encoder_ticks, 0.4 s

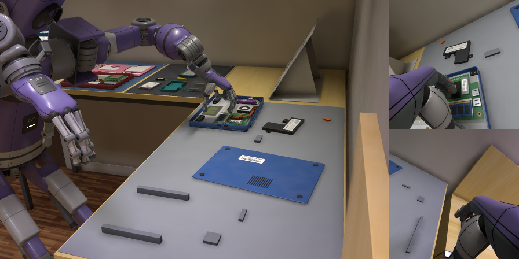R joints 120 58 -57 119 -109 97 -126, 514 -215 219, 0 0 -100, 100 0 0, 96, tips 15 -12 123, 21 106 124, 4 106 125, -13 107 122. L joints 101 98 -72 122 61 -72 69, 424 454 58, -8 -6 -99, -78 -62 10, 69, tips 16 -4 125, 24 -89 126, 6 -87 125, -10 -41 66. Torso joints 313. Base. Camera 1077 -596 514, -54 75 -39, 82 57 -5
3408,2711,1404,3406,803,3152,610,96,15,-12,123,21,106,124,4,106,125,-13,107,122,3200,3159,1229,3430,2746,1231,2829,69,16,-4,125,24,-89,126,6,-87,125,-10,-41,66,313,0,0,2048

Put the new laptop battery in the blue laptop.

3407,2711,1404,3406,802,3150,610,96,15,-12,123,21,106,124,4,106,125,-13,107,122,3222,2936,1266,3230,2644,1005,3055,63,15,-7,125,24,-85,126,6,-85,125,-10,-41,66,313,0,0,2048
